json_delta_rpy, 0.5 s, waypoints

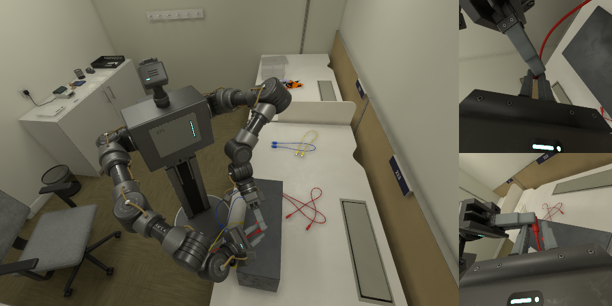R 661 63 405, -20 90 -39, 87 -2 -50, 26. L 657 86 412, 84 -14 -53, -46 31 -83, 12. Base. Camera 925 -137 1127, -63 31 -71, 52 85 -9

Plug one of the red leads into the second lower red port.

{"right": {"position": {"x": -1.0, "y": 2.2, "z": 0.0}, "rotation": {"roll": -0.2, "pitch": -0.5, "yaw": -0.5}}, "left": {"position": {"x": 0.8, "y": -0.3, "z": 0.4}, "grip": 0.00}}
